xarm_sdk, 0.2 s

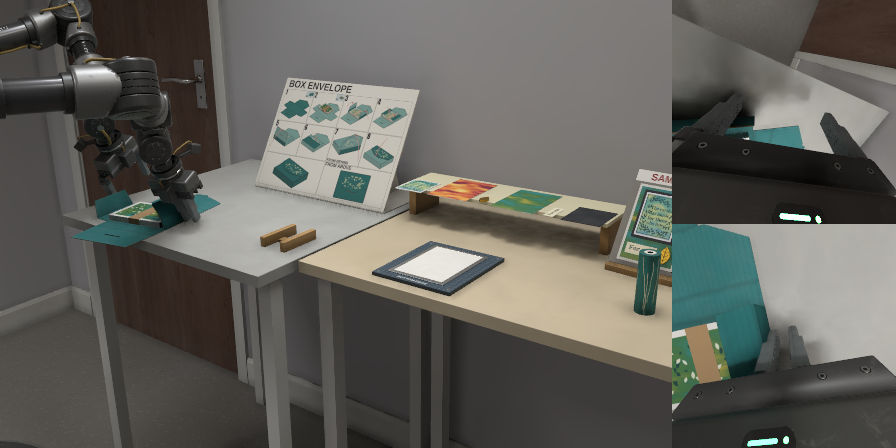R 596 30 16, 36 23 -91, 61 -79 4, 15. L 505 266 41, 31 29 -90, 72 54 43, 110. Base. Camera 220 -1683 576, 37 87 -33, 91 -41 -3
right.set_servo_cartesian([595.8, 30.0, 15.6, 177.6, -25.0, 38.9])
right.set_gripper_position(114)
left.set_servo_cartesian([505.1, 266.2, 40.5, 154.8, -2.4, 128.0])
left.set_gripper_position(850)
base.move(0.0, 0.0, 0.0)

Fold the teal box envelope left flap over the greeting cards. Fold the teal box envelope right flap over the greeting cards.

right.set_servo_cartesian([596.0, 29.8, 15.4, 177.6, -25.0, 38.9])
left.set_servo_cartesian([514.1, 254.8, 39.8, 154.8, -2.4, 127.9])
base.move(-0.1, 0.0, 0.0)
